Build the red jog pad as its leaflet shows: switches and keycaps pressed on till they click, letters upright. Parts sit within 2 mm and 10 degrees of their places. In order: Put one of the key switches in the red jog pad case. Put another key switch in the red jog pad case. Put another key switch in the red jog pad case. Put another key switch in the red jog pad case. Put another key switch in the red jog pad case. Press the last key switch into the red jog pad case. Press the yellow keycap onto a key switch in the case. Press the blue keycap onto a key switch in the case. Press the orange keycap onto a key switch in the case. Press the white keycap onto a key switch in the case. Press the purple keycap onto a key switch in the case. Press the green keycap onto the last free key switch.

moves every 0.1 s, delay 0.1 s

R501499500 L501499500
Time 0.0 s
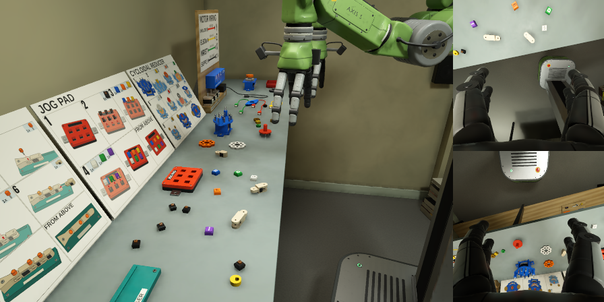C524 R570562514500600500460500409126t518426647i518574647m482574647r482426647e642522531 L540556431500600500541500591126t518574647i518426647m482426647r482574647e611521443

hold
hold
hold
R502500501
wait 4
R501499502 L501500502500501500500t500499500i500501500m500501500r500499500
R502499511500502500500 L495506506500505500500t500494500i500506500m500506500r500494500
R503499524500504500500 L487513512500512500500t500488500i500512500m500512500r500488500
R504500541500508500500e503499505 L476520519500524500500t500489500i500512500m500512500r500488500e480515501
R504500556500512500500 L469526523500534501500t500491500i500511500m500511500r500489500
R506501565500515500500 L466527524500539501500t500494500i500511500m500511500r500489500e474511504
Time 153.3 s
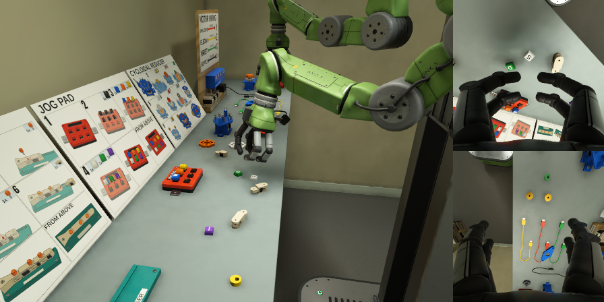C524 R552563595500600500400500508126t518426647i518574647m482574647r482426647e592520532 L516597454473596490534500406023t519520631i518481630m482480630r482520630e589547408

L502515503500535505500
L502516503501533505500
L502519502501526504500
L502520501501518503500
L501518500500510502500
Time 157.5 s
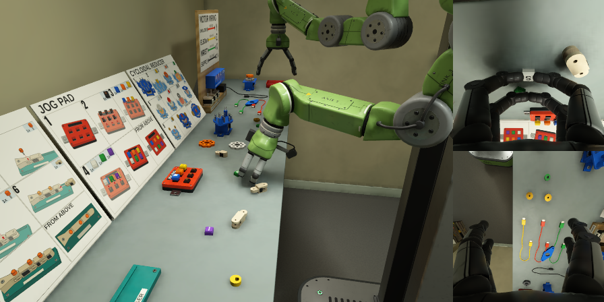C524 R552563595500600500400500508126t518426647i518574647m482574647r482426647e592520532 L516612456464593510473500404012t519513631i518485631m482495631r482506630e598551401

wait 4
L501489499
L499476499
L487460497500499500500m500507496
L473454492500498500500t500494497i500509495m500508495r500492495
L455463488500497500500i500510495m500510495r500491495
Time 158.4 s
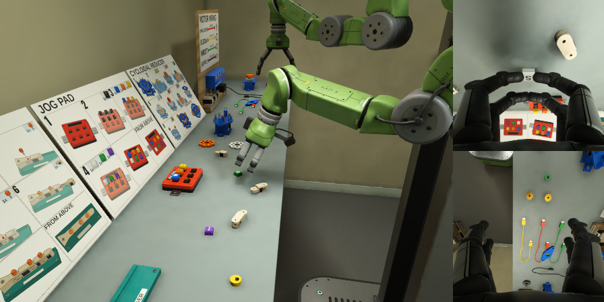C524 R553562595500600500400500508126t518426647i518574647m482574647r482426647e592520532 L513600456464593510474500404012t519513631i518485631m482495631r482506630e597550401

L442479484500496500500t500493496i500511494m500511494r500490494
L434491483500496500500
L434499482499496500500t500492495i500513493m500512492r500489493
L441507484499497501500t500491495m500513492r500488492
L453512486500497501500i500514492
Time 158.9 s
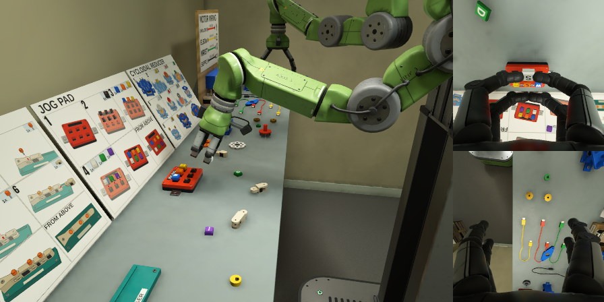C524 R552563595500600500400500508126t518426647i518574647m482574647r482426647e592520532 L482593448464593508480500402012t519513631i518485631m482495631r482506630e577548413

L470514490
L485513494
L496509498
L500504499t500493495i500512493m500511493r500489493
Lt500495497i500508496m500507496r500493496
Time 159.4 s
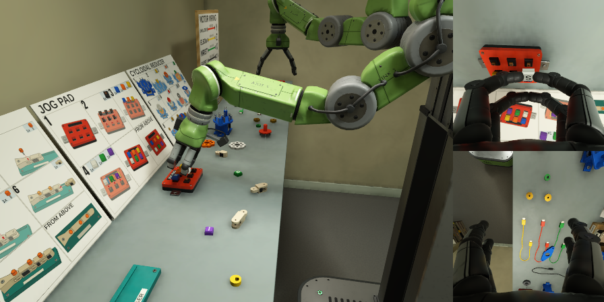C524 R553562595500600500400500508126t518426647i518574647m482574647r482426647e592520532 L471599444464593507482500402012t519513631i518485631m482495631r482506630e566547415

Lt500496498i500507497m500506497r500494497
hold
hold
Lm500506496
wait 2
L500501499500501500500
L500503500500502500500
L500505500
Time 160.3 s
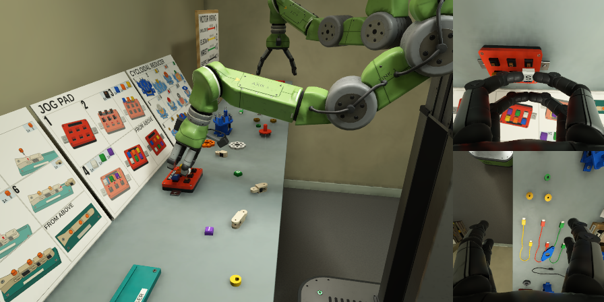C524 R553562595500600500400500508126t518426647i518574647m482574647r482426647e592520532 L471600445464593507481500402012t519513631i518485631m482495631r482507631e566547415

L501506499
L501505499
L501504499
L501502499
L501501499
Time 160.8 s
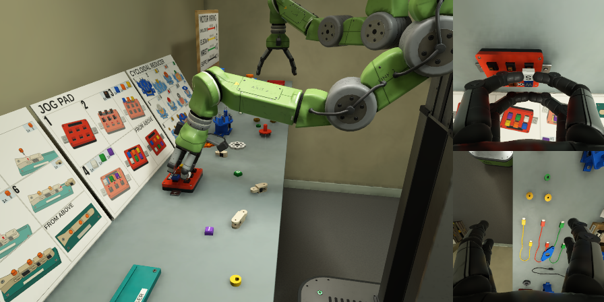C524 R552562595500600500400500508126t518426647i518574647m482574647r482426647e592520532 L471603445464593508480500402012t519513631i518485631m482495631r482507631e566548415

hold
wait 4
L501501499
L501503499
L501504499
L501503499
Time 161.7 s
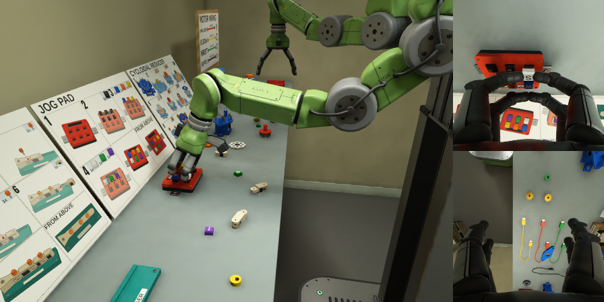C524 R552563595500600500400500508126t518426647i518574647m482574647r482426647e592520532 L471604445464593508480500402012t519513631i518485631m482495631r482507631e567548415

L501503499
L501503499
hold
Lt500495497i501508496m500508496r500493496
Lt500494497i501509495m500509495r500491495
Lt500493496i501511494m500510494r500490494
Li501512493m500511493r500489493
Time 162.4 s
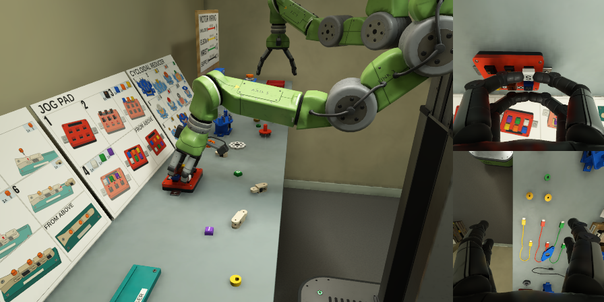C524 R553563595500600500400500508126t518426647i518574647m482574647r482426647e592520532 L471605445464593508480500402012t519513631i518485631m482495631r482507631e567548415

Lt499491495i501513493m500512492r500488492
Li501514493m500513492r500487492
Li501514493
Li501514492
L501503499
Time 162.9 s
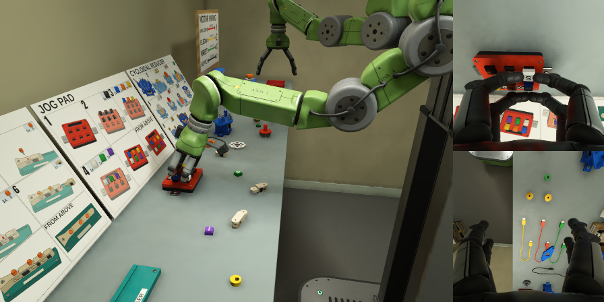C524 R553562595500600500400500508126t518426647i518574647m482574647r482426647e592520532 L471605445464593508480500402012t518513631i518485631m482495631r482507631e567548415

L501505499
L501507499
L501508499
L501508499t501491495i501513493
hold
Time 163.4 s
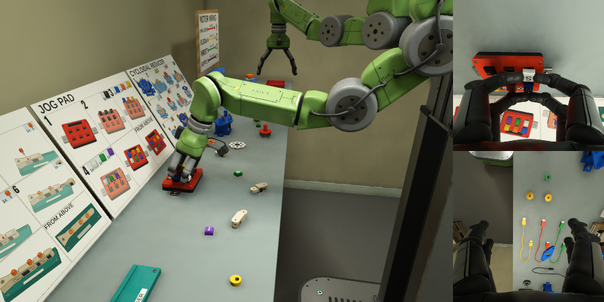C524 R553562595500600500400500508126t518426647i518574647m482574647r482426647e592520532 L471605445463593508480500402012t518514630i518485630m482495631r482507631e566548415

hold
hold
hold
L502502499
L502499499t500493497i500510496m500510494r500490494
L501499499t500498499i500504499m500504498r500496498
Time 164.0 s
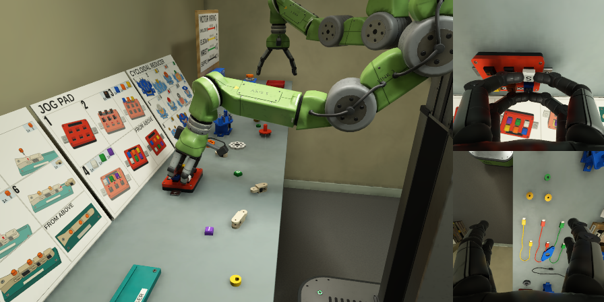C524 R553563595500600500400500508126t518426647i518574647m482574647r482426647e592520532 L471605445464593508479500402012t519514630i518486630m482495631r482507631e566548415

Lt500501500i500500499m500499500r500501500
L501499499t500502500i500499500
Lt500502500i500498500m500498500r500502500
Lt500503500i500497500m500498500r500502500
Lt500505500i500494500m500493500r500507500
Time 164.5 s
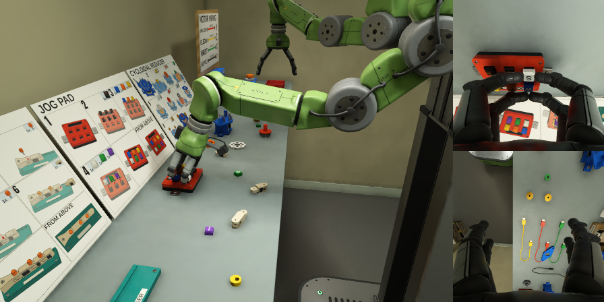C524 R553562595500600500400500508126t518426647i518574647m482574647r482426647e592520532 L471605445464593508480500402016t519516631i518484630m482493631r482509631e566548415

Lt500504500i500496501m500489500r500509500
Lt500501500i500498501
Lt500498500i500501501
Li500502500
hold
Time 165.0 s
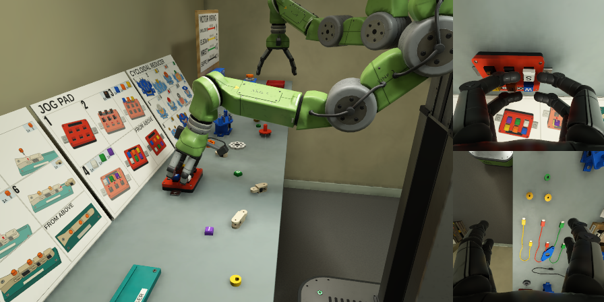C524 R552562595500600500400500508126t518426647i518574647m482574647r482426647e592520532 L471605445464593508480500402022t519519631i518481631m482483631r482517631e567548415

hold
hold
L501491499t500502500i500498500m500498499r500502499
L502481496500499500500
L505473484500493499500r500502500
L510471469500484498500m500499500
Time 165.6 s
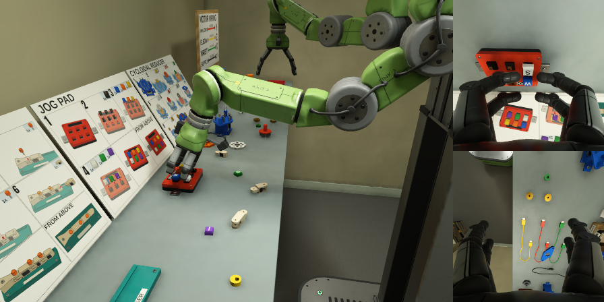C524 R552563595500600500400500508126t518426647i518574647m482574647r482426647e592520532 L471600444464593507481500402023t519519631i518480631m482481630r482519630e567548415

L515479455500475497500
L517488446500468496500
L518495443500464496500e509500492
L519498444500463496500e507501492
L520500444501464496500
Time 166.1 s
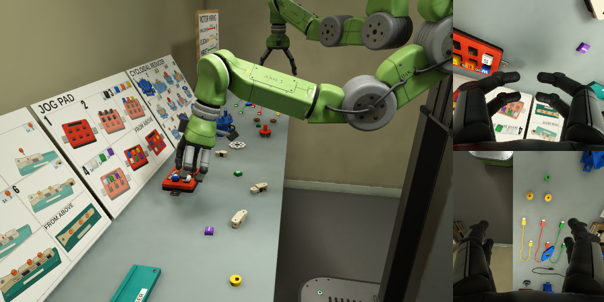C524 R553562595500600500400500508126t518426647i518574647m482574647r482426647e592520532 L479593419469595491531501405024t519520631i518480631m482480630r482520631e572546410

L519500445502465496500
L519500450501471497500
L516500458501478498500
L512500469500486498500
L507500480500492499500
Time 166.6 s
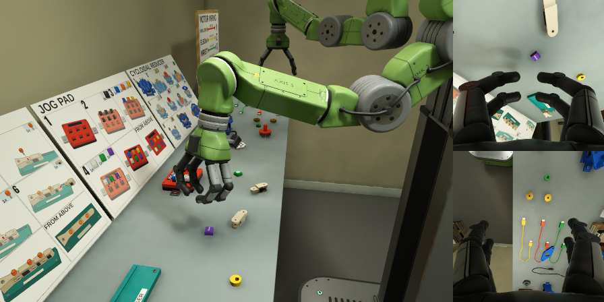C524 R553562595500600500400500508126t518426647i518574647m482574647r482426647e592520532 L488593394481596482573501431024t519520631i518480631m482480630r482520631e576546407

L504500491
L502500497
hold
hold
L501504500500504500500
L500508501500511500500
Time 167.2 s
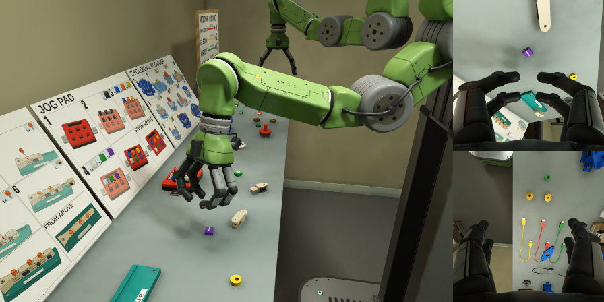C524 R552562595500600500400500508126t518426647i518574647m482574647r482426647e592520532 L490593391483597480576500435024t519520631i518480631m482480630r482520631e576545406

L499512502500520500500
L498514503500528500500
L499515504500533500500
L499515504500534500500
L500516504500534500500
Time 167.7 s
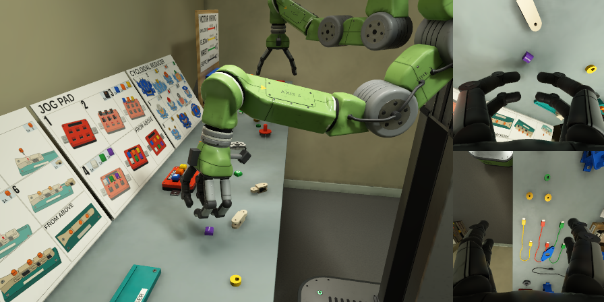C524 R552562595500600500400500508126t518426647i518574647m482574647r482426647e592520532 L488599393477597488546500411024t519520631i518480631m482480630r482520631e579548406

L500516505500533501500
L500518504500527501500
L501520502500518500500
L501519500500509500500
L501515500
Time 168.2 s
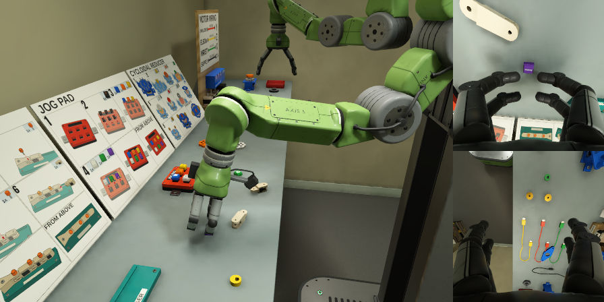C524 R553562595500600500400500508126t518426647i518574647m482574647r482426647e592520532 L488608395474597500497500400024t519520631i518480631m482480630r482520631e580551405

L501508499
hold
hold
hold
hold
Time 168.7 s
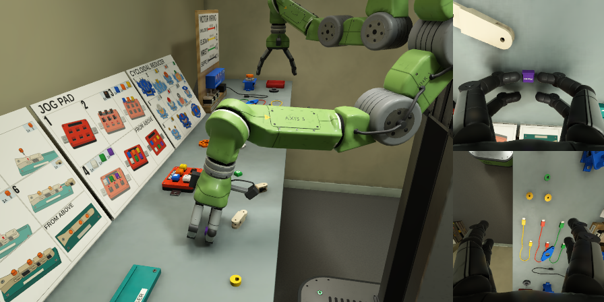C524 R553562595500600500400500508126t518426647i518574647m482574647r482426647e592520532 L488613395474597501495500400024t519520631i518480631m482480630r482520631e581552405

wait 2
L500499500
Lt500497500i500503500m500503500r500497500
L500499500t500495500i500505500m500505500r500495500
Lt500495500r500495500
Lt500496500i500505500m500505500r500495500
Lt500497500i500505500m500505500r500495500
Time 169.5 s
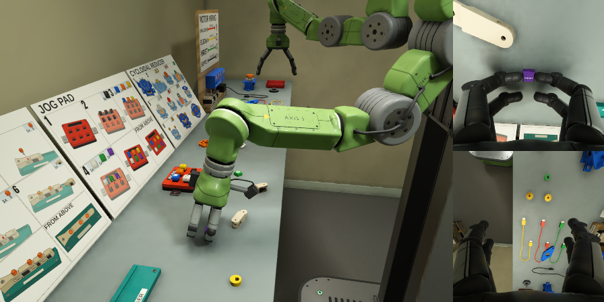C524 R552562595500600500400500508126t518426647i518574647m482574647r482426647e592520532 L488612396474597501495500400016t519516631i518483631m482484630r482516631e581552405

Lt500502500i500501500m500505500r500495500
Lm500505500r500495500
Li500499499m500505500r500495499
Lm500505500r500495500
Lm500505500r500495500
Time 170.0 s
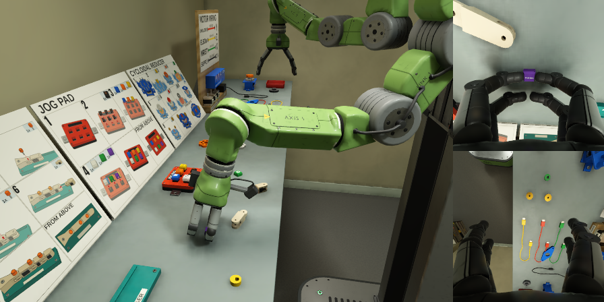C524 R552562595500600500400500508126t518426647i518574647m482574647r482426647e592520532 L488612396474597501495500400015t519516631i518485631m482491631r482509631e580552405

Lt500497499i500503499m500502499r500498499
Lt500493497i500509496m500506495r500494495
Lt500494500i500504500m500503499r500497499
Lt500498500i500501500m500503499r500497499
Lt500495498i500507497m500507497r500493497
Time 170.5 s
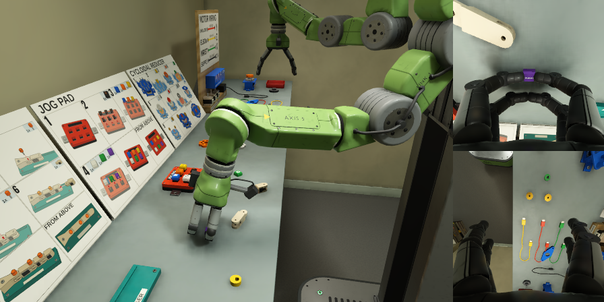C524 R552562595500600500400500508126t518426647i518574647m482574647r482426647e592520532 L488612396474597501495500400012t519514630i518486630m482494630r482506630e581552405

Lt500493495i500512493m500512492r500488492
Lt500492495i500513493m500512492r500487492
Lt500491495i500514492m500513492r500487492
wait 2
L500489500
L500476503
L496463515500501500500
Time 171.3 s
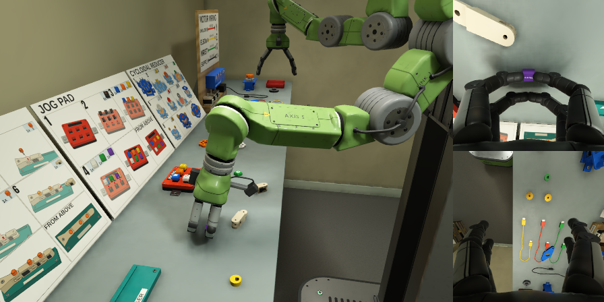C524 R552562595500600500400500508126t518426647i518574647m482574647r482426647e592520532 L488610396474597501495500400012t519513631i518485631m482494630r482506630e580551405

L494459531501503500500
L490468549501504500500
L487482561500504500500
L485494567500504499500
L485501568501504499500
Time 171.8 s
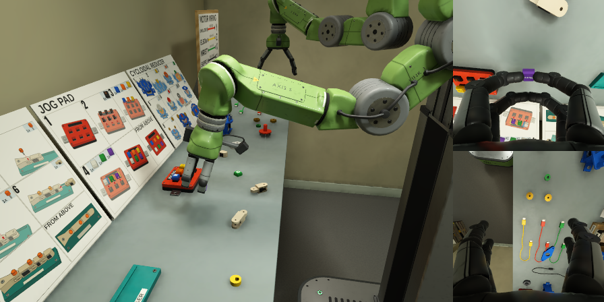C524 R553562595500600500400500508126t518426647i518574647m482574647r482426647e592520532 L483595418474597502490499401012t519513631i518485631m482494630r482506630e576547408

L486504568501504500500
L486504567501504501500
L488503560501504501500
L490503552501503500500
L493502538
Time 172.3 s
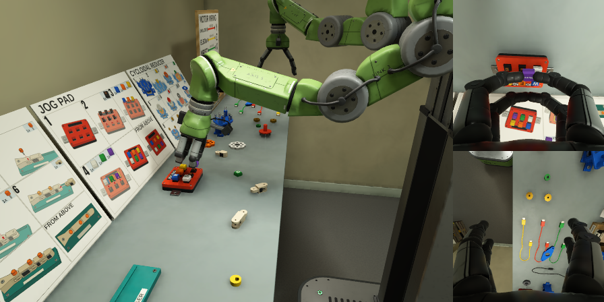C524 R552563595500600500400500508126t518426647i518574647m482574647r482426647e592520532 L475597451475597503483499401012t519513631i518485631m482494630r482506630e563544418

L495501524
L498501511
hold
hold
hold
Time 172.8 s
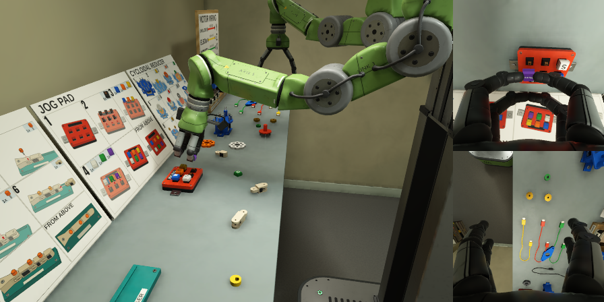C524 R552563595500600500400500508126t518426647i518574647m482574647r482426647e592520532 L473598460475597504483500402012t519513631i518485631m482494630r482506630e558542423

hold
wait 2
L501502499500502500500
L502505499500504500500
L502508498
L502510498
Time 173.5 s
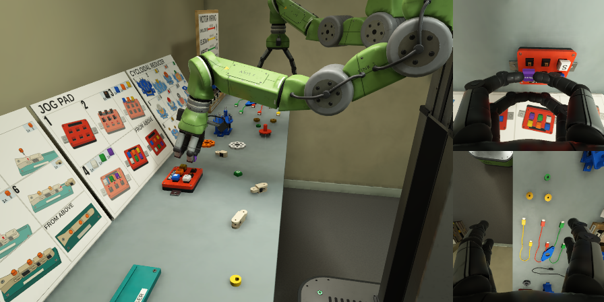C524 R552563595500600500400500508126t518426647i518574647m482574647r482426647e592520532 L473599460475597505480500402012t519513631i518485631m482494630r482506630e558542423

L501509499
L500507499
L500505499
L501503499
hold
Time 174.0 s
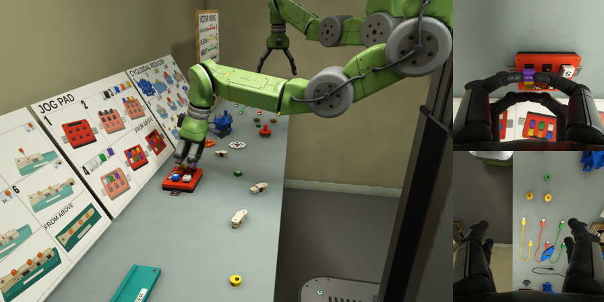C524 R552563595500600500400500508126t518426647i518574647m482574647r482426647e592520532 L474604460475597505479500402012t519513631i518485631m482494630r482506630e558543423

hold
hold
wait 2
L500501499
L500502499
L500502498
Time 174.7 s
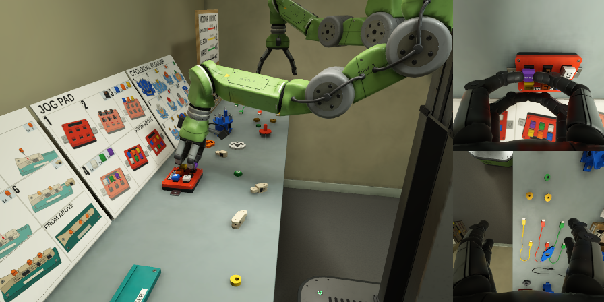C524 R552563595500600500400500508126t518426647i518574647m482574647r482426647e592520532 L474604460475597505479500402012t519513631i518485631m482494630r482506630e559544423

L501502498
L501503499
L501503499
hold
L501501499
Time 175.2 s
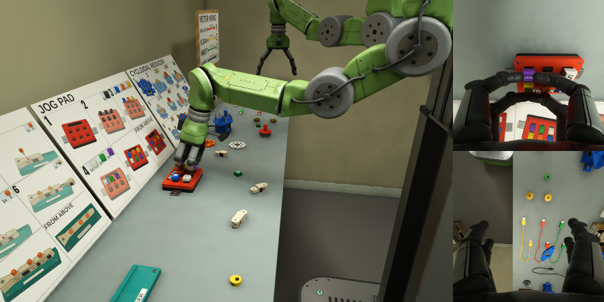C524 R553562595500600500400500508126t518426647i518574647m482574647r482426647e592520532 L474605460475597505479500402012t519514631i518485631m482494630r482506630e558544422

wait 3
L501503499
L501505499
L501507499
L501508499
L501508499i501513494
hold
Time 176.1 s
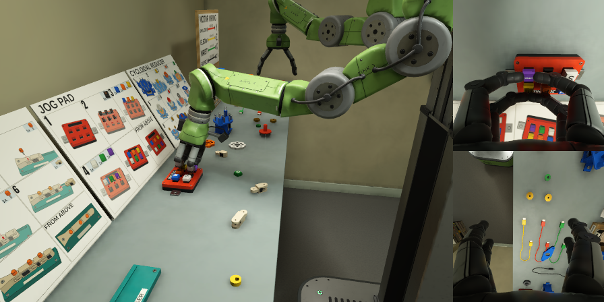C524 R553562595500600500400500508126t518426647i518574647m482574647r482426647e592520532 L474606460475597505479500402012t519514630i518486630m482494630r482506630e558544423

hold
L501503499
L501500499t500493497i501510496m500510494r500490494
L501499499t500498499i500504499m500504499r500496499
Lt500501500i500500499m500499500r500501500
Lt500502500i500499500
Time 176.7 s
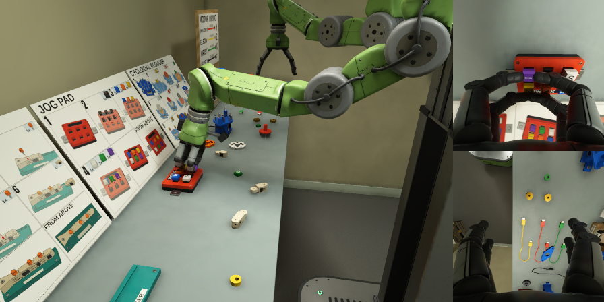C524 R552563595500600500400500508126t518426647i518574647m482574647r482426647e592520532 L474606460476597505479500402012t519514631i518486630m482494631r482506631e558544423

Lt500502499i500497499m500498499r500502499
Lt500503499i500497500m500498499r500502499
Lt500505500i500494500m500493500r500507500
Lt500503500i500496500m500490500r500510500
Lt500500501i500499501
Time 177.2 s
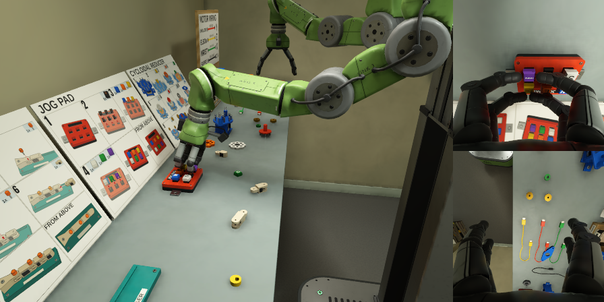C524 R553562595500600500400500508126t518426647i518574647m482574647r482426647e592520532 L474606460475597505479500402022t519519630i518481630m482489630r482511630e559544423

hold
hold
Li500501500
Li500501500
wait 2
L501491499t499502500i500498500m500498500r500502500
L503481499i500498500
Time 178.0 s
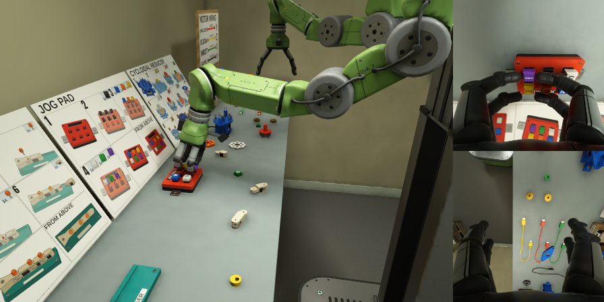C524 R552563595500600500400500508126t518426647i518574647m482574647r482426647e592520532 L474606460475597505479500402020t519518631i518482631m482482630r482518630e559544422

L516472500501496500500e511501497
L532471501501492500500
L547478502500487500500
L555487503500484500500
L552495503500485499500
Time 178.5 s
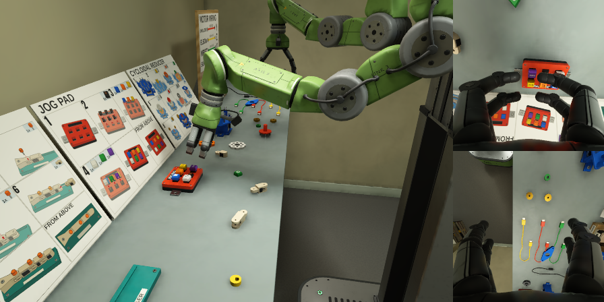C524 R552563595500600500400500508126t518426647i518574647m482574647r482426647e592520532 L485594461474596503489500401024t518520631i518480631m482480630r482520630e567545420

L543498502500489499500
L531500501500493499500
L520500501500496499500
L510501500
hold
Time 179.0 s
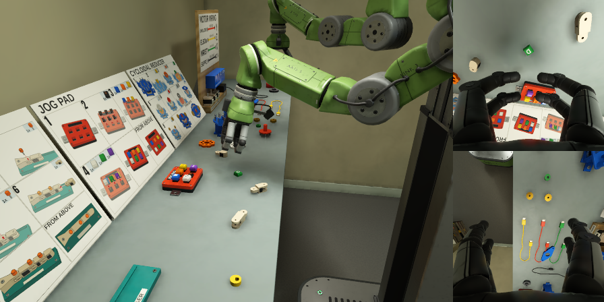C524 R553563595500600500400500508126t518426647i518574647m482574647r482426647e592520532 L504593462474596499507500400024t518520631i518480631m482480630r482520630e580545415

L502500499
hold
L501499499
hold
L500500499500499500500
L501505499500495500500
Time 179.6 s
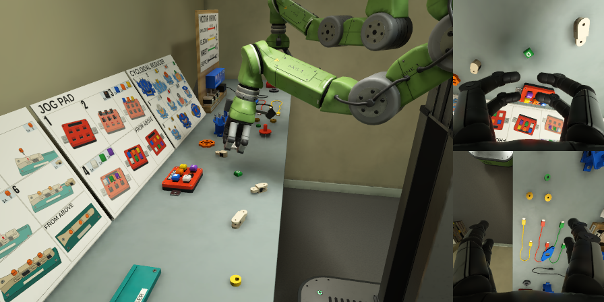C524 R553562595500600500400500508126t518426647i518574647m482574647r482426647e592520532 L505593462474597498507500400024t518520631i518480631m482480630r482520630e580545415

L502510499500489500500
L502515497500481500500
L502518496500474500500
L503521496500469500500
L503522496500469500500
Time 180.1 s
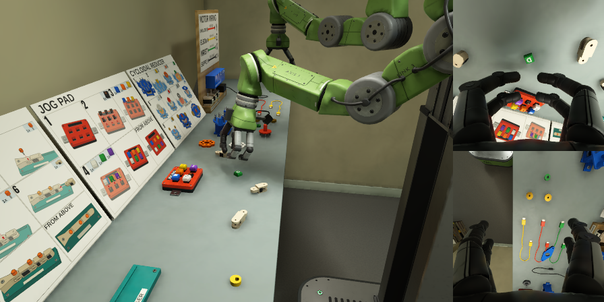C524 R553562595500600500400500508126t518426647i518574647m482574647r482426647e592520532 L506600461476597490537500407024t518520631i518480631m482480630r482520630e579545417

L503523496500475500500
L502523497500483501500
L502520498
L501514499501498500500
L501508499
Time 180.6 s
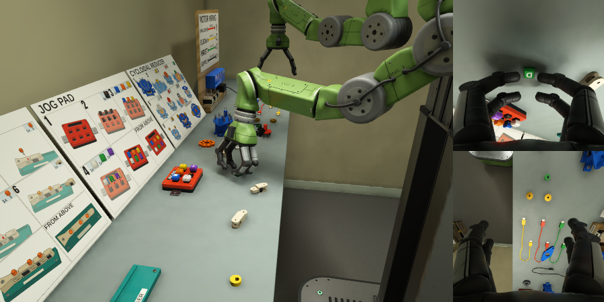C524 R552563595500600500400500508126t518426647i518574647m482574647r482426647e592520532 L506611460480597483565500424024t518520631i518480631m482480630r482520630e576546419

L501502499
hold
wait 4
L500500499
L499499498t500496500i500503500m500503500r500497500
Lt500494500i500505500m500505500r500495500
